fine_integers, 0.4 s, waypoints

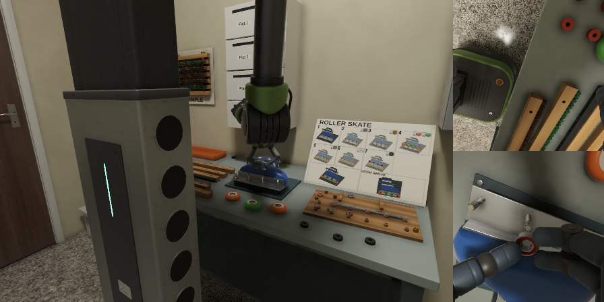R 413 -42 107, 0 0 -100, -44 90 0, 9, tips 0 -14 128, 12 12 130, -12 12 130. L 219 503 165, 0 0 -100, 97 24 0, 126, tips 0 75 145, 12 -74 147, -12 -74 147. Base. Camera -413 -450 426, 79 55 -26, 57 -82 -3
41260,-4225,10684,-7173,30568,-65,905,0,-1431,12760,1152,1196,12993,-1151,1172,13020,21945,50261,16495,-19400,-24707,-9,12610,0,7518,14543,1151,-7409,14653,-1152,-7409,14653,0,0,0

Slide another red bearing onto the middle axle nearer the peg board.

41149,-4184,8335,-7108,30359,-903,0,0,-839,12388,1152,772,12770,-1151,805,12805,21937,50259,16493,-19397,-24703,-15,12610,0,7519,14542,1152,-7410,14652,-1151,-7410,14652,-3,0,0
